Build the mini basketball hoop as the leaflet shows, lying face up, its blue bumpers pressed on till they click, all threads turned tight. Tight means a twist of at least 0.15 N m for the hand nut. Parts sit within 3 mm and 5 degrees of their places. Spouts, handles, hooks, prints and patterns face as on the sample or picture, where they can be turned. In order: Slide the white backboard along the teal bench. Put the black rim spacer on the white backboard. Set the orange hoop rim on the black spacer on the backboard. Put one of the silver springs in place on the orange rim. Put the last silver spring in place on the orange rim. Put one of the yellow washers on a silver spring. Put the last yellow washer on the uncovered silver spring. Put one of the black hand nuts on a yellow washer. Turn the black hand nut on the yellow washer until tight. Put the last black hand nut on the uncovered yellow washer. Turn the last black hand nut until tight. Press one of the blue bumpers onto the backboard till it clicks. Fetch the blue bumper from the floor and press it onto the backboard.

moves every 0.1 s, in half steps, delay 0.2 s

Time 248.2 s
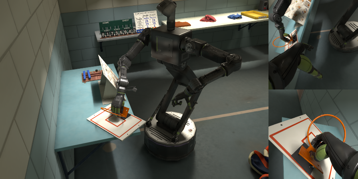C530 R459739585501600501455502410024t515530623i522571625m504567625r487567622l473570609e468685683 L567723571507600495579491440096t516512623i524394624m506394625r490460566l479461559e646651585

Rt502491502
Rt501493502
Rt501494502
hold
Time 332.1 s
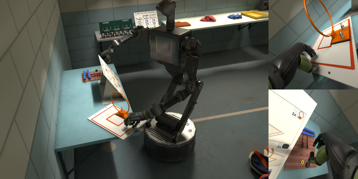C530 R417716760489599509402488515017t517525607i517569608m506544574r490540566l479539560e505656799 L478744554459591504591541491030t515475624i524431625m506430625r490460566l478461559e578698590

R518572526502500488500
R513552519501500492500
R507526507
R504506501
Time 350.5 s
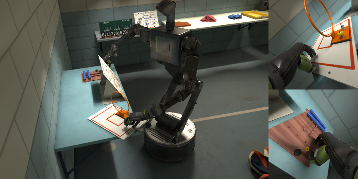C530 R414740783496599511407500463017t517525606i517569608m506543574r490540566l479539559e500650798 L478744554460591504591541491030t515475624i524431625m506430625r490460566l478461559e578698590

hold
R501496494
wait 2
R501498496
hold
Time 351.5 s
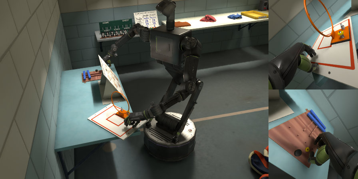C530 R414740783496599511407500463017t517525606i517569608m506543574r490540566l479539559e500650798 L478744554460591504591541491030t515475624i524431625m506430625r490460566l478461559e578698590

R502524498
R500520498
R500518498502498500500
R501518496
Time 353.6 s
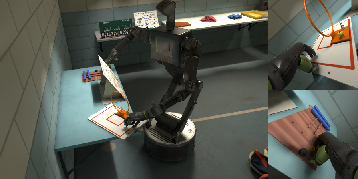C530 R413750782495599511407499462010t517526606i518559607m506543574r490540566l479539559e496655797 L478744554460591504591541491029t515475624i524431625m506430625r490460566l478461559e578698590

Ri500500501
Rt500503499i500499499m500500499r500500499l500501499
Rt500505499i500498499m500500497r500500497l501500497
Rt501504499
Rm500500497r500500497l501500497
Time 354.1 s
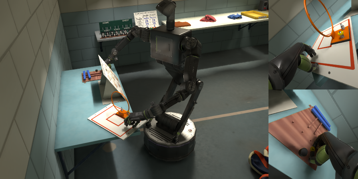C530 R413750783495599511407500462009t517527606i519558607m506543574r490540565l479539559e496655797 L478744554460591504591541491029t515475624i524431625m506430625r490460566l478461559e578698590

Rm500500497r500500497l500500498
Rt500501499m500500497l500500498
Rm500500497r500500497l500501498
Lt501512501
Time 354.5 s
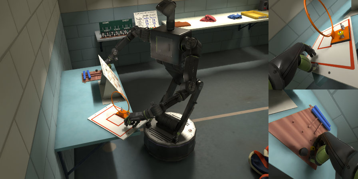C530 R414750783495599511407500462007t518529606i518558607m506543570r490540562l479539555e496655797 L478744554460591504591541491029t515475624i524431625m506430625r490460566l478461559e578698590

Rm500500497r500501498l500501498
hold
R504500501
R502492500m500501498r500501499l500501499
R500482500500500500500
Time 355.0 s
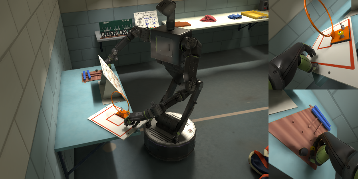C530 R414750783495599511407500462007t518529606i518558607m506543566r490541559l478540553e496655797 L478744554460591504591541491029t515475624i524431625m506430625r490460566l478461559e578698590

R498468498t499502499i501495498m500501499r500501499
R503458494
R504452491502498500500
R509444483502492502500e527482509
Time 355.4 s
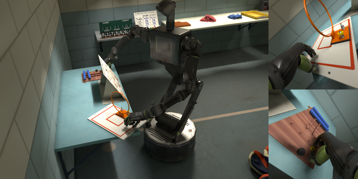C530 R414744783495599511407500462008t517529606i518558608m506545564r490542558l478541552e498651798 L478744554460591504591541491030t515475624i524431625m506430625r490460566l478461559e578698590

R516434468503482507500
R525426454505474509500
R529420442506468509500
R528416434506464509500e541476507
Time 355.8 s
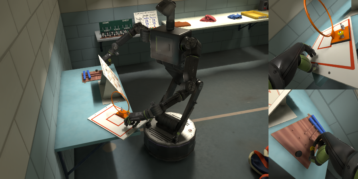C530 R417731777490599512413497452008t517529606i518558608m506545564r490542558l478541552e505646800 L478744554460591504591541491030t515475624i524431625m506430625r490460566l478461559e578698590

R525416429506464509500e534482504 Le499506504
R525422425505464507500e524482502 Le501506504
R524426421505464505500e514484500 Lt501512502
R522432423505466505500
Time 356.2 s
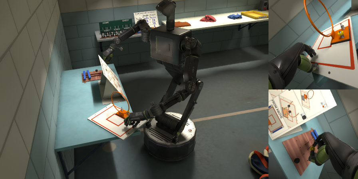C530 R422713763479597513429494430008t517529606i518558608m506545564r490542558l478541552e513640801 L478744554460591504591541491030t515475624i524431625m506430625r490460566l478461559e578698590

R517444428504470503500
R513460439502476500500
R508474455500482500500
R507478459500484500500
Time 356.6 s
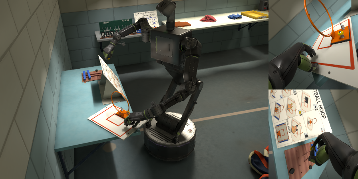C530 R426701748474596511447495416008t517529606i518558608m506545564r490542558l478541552e513638801 L478744554460591504591541491029t515475624i524431625m506430625r490460566l478461559e579698590

R509474447502482500500 Lt501512501
R513472429502476500500
R516470411500472500500e456506494
R518472400498470500500e441510488
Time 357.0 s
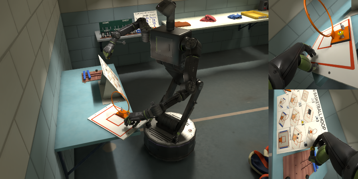C530 R428697739472596509457496410008t517529606i518558608m506545564r490542558l478541552e510637800 L478744554460591504591541491029t515475624i524431625m506430625r490460566l478461559e579698590

R519480396498470498500e430506483
R521488394498470498500e421506476 Lt501512501
R519492392498472498500e417508473
R523498392498474498500
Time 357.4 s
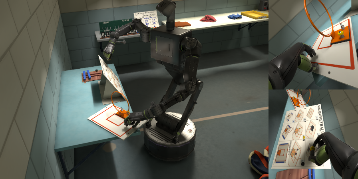C530 R432692718472596502478496403008t517529606i518558608m506545564r490542558l478541552e498638798 L478744554460591504591541491029t515475624i524431625m506430625r490460566l478461559e579698590

R523504394496476499500
R525510395496478499500
R529514395498480498500
R531516396498482500500
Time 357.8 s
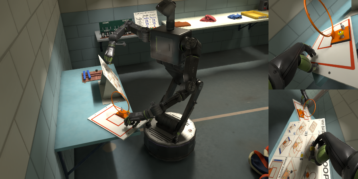C530 R437693692473596495499494400008t517529606i518558608m506545564r490542558l478541552e475640788 L478744554460591504591540491030t515475624i524431625m506430625r490460566l478461559e578698590

R532522398498484500500
R536526401498486500500
R538528403500490500500
R539532405500492502500
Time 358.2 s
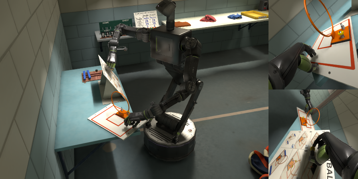C530 R444697670475596491511493401008t517529606i518558608m506545564r490542558l478541552e458644773 L478744554460591504591540491030t515475624i524431625m506430625r490460566l478461559e579698590

R541536406500494502500
R541540408502496500500e451526396
R538542409504498501500
R533540418
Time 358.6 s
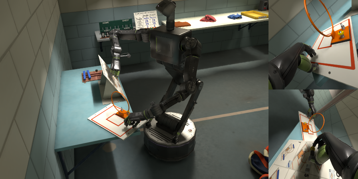C530 R452706650475596491515494401008t517529606i518558608m506545564r490542558l478541552e445650751 L478744554460591504591540491030t515475624i524431625m506430625r490460566l478461559e579698590

R526534434502502500500
R519528449
R515524460500502500500
R512528457502504498500
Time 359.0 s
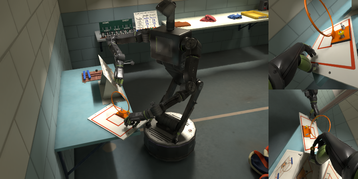C530 R457713636475597493515497401008t517529606i518558608m506545564r490542558l478541552e442655736 L478744554460591504591540491030t516475624i524431625m506430625r490460566l478461559e579698590

R509540439502508498500
R508552422505510497500 Lt499511501
R507560416505512497500 Lt499511502
R502554409503510496500
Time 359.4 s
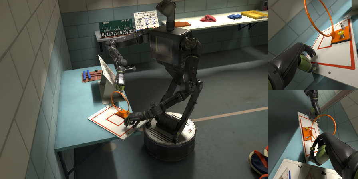C530 R459721624476597496511498401008t517529606i518558608m506545564r490542558l478541552e441661723 L478744554460591504591540491030t516475624i524431625m506430625r490460566l478461559e579698590

R496536406502506498500e525518405
R496526418500504500500e525510419
R497530447
R498532479
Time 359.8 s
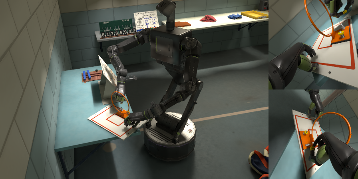C530 R459731605479598500504501400008t517529606i518558608m506545564r490542558l478541552e446668703 L478744554460591504591540491029t516475625i524431625m506430625r490460566l478461559e579698590

R499516496 Lt498512501
hold
R500498500500500500500 Lt498512501
Lt498512501
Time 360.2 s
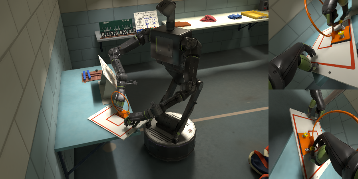C530 R459736600479598500504501400008t517529606i518558608m506545564r490542558l478541552e449670696 L478744554460591504591540491029t516475624i524431625m506430625r490460566l478461559e579698590

hold
hold
R500498502 Lt497513501
R499498504
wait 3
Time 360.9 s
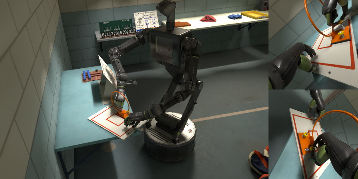C530 R459736600478598500504501400008t517529606i518558608m506545564r490542558l478541552e449670696 L478744554460591504591540491029t515475624i524431625m506430625r490460566l478461559e579698590

R504506501
R504510501
R502512500
R500512500
hold
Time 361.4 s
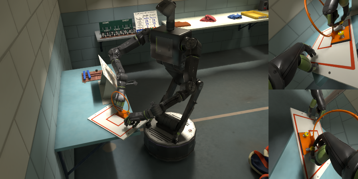C530 R459737601478598500504501400008t517529606i518558608m506545564r490542558l478541552e449671696 L478744554460591504591540491030t515475624i524431625m506430625r490460566l478461559e579698590

hold
hold
R502504500
R502506500
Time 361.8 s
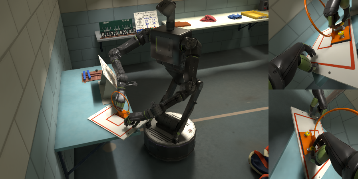C530 R459739600478598500504501400008t517529606i518558608m506545564r490542558l478541552e450672696 L478744554460591504591540491030t515475624i524431625m506430625r490460566l478461559e579698590

R502504500 Lt497513500
Rt500501500i501496498
Ri500498499
Rt500499500i500501500
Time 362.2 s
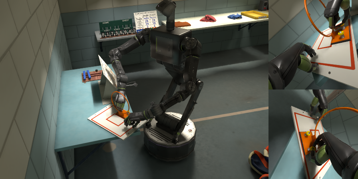C530 R459740600479598500503501400008t517529606i518558608m506545564r490542558l478541552e450672696 L478744554460591504591540491030t515475624i524431625m506430625r490460566l478461559e579698590

Rt500497500i500503500 Lt498512502
Rt500495500i500505500
Rt500498500i499507500m500500502r500500501l500499501
Rt500501500i499506500m500499505r500499504l501498503 Lt498511502
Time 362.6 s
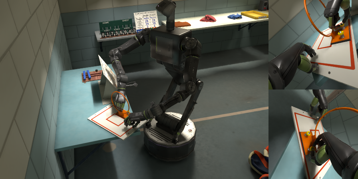C530 R460740600479598500504501400012t517526607i518561608m506545564r490542558l478541552e450672696 L478744554460591504591540491030t515475623i524431625m506430625r490460566l478461559e579698590

R500494500m500499507l501497503
R500480502m500499507l501499505
R501464506r500500502
R503460527m500500503r500500502
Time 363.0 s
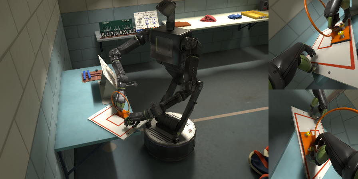C530 R460738601478598500504501400013t517527607i518567608m506543571r490541561l479538555e449672696 L478744554460591504591540491029t515475624i524431625m506430625r490460566l478461559e579698590

R505464550r500500502l500500502
R506466568500496500500r500500502
R507468574498492500500r500500502l500500502
R507472564498492500500l500500501e481474562
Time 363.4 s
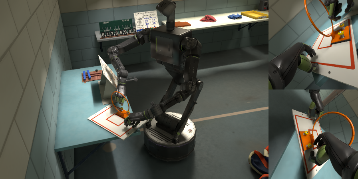C530 R460730610478598499505500400013t517527607i518567608m506543574r490541564l479539559e445668706 L478744554460591504591540491029t515475624i524431625m506430625r490460566l478461559e579698590

R504476543498494500500r500499502e488478543
R503484519500496500500
hold
R502500500
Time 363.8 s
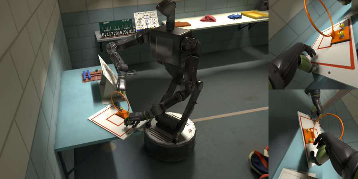C530 R461726620478597496509498400013t517527607i518567608m506543574r490540566l479539560e443664716 L478744554460592504591540491029t515475624i524431625m506430625r490460566l478461559e579698590

hold
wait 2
Rt501499501i500501502m500500501
Rt501494509i499509511m499501512
Rt502480516i501523517m498515535
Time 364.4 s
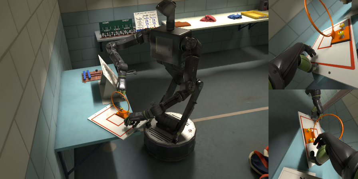C530 R461726620478598497509499400013t517527607i517567608m506543574r490540566l479539560e443664716 L478744554460591504591540491029t515475624i524431625m506430625r490460566l478461559e579698590

Rt500470516i503531514m499537547
Rt498469508i506527505m501558537
Rt498479501i506513500m502543518
Rt498490498i504506498m501528502
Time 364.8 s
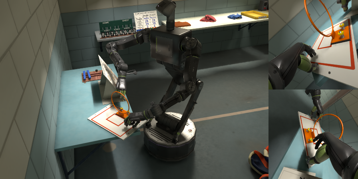C530 R461726620478598497509499400075t518498625i520600626m505576623r490540566l479539560e443664716 L478744554460591504591540491029t515475624i524431625m506430625r490460566l478461559e579698590

Ri502503499m500512499
hold
Rt499499500
hold
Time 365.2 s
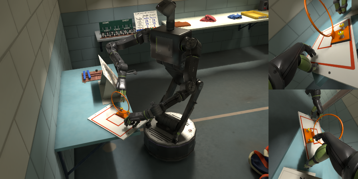C530 R461726620478598497510499400096t516488623i524606624m506605625r490540566l479539560e443664716 L478744554460591504591540491029t515475624i524431625m506430625r490460566l478461559e579698590

Rt500503501i500495501m500496500 Lt499512501
R501490516500498500500t500513501i500484501m500488500
R504480537500496498500t500513501i500485501m500487500
R503466563501494496500t500512500i500488500m500488500 Lt498512502
R501458584501492494500t500511500i500488500m500488500
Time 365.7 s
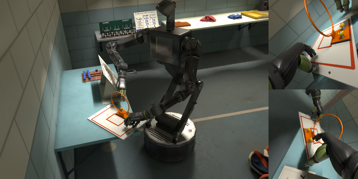C530 R461724624479598497511499401081t515498625i524592625m506596625r490540566l479539560e442663719 L478744554460591504591540491029t516475624i524431625m506430625r490460566l478461559e579698590

R495458597501492494500t500513500i500488500m500488500
R490462602501492494500t500513500i500488500m500488500
R484470603501494496500t500511500i500488500m500488500
R475474605503496496500t500510500i500495500m500489500
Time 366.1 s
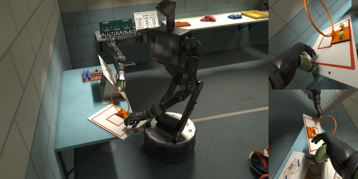C530 R461716643482598496517499401053t515512624i524579625m506582625r490540566l479539560e443655741 L478744554460591504591540491030t515475625i524431625m506430625r490460566l478461559e579698590

R471480605t500508500i500495500m500495500
R470484602502500498500t500503500m500496500
R470488602504502499500t500499500i500499500m501500500
R472492603504506499500t500503499i500498499m500497499r500501499l500500499
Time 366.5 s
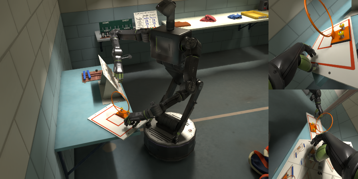C530 R456712664484599496519499402035t515522624i524572625m506572625r490540566l479539560e449649759 L478744554460591504591540491030t515475625i524431625m506430625r490460566l478461559e578698590

R474494603504508499500t500502500i500499500m500499500l501500500
R475496605504510501500t500504500i500498500e580472575
R479498606504512501500t500506499i499497500m500498500r500500497l500501498e585478568 Lt499512501
R483500607504514499500t499500500i500501500m500500501r500500501l500500501
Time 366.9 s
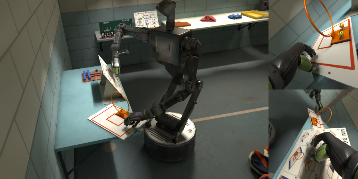C530 R450710687485599499514501401032t515523624i524570625m506570625r490541566l479539559e464642779 L478743554460591504591540491030t515475625i524431625m506430625r490460566l478461559e578698590

R487502605504516499500t500498500l500500501
R491506606504520501500m500501500
R491510606504522501500
R491512606504524499500e586488530
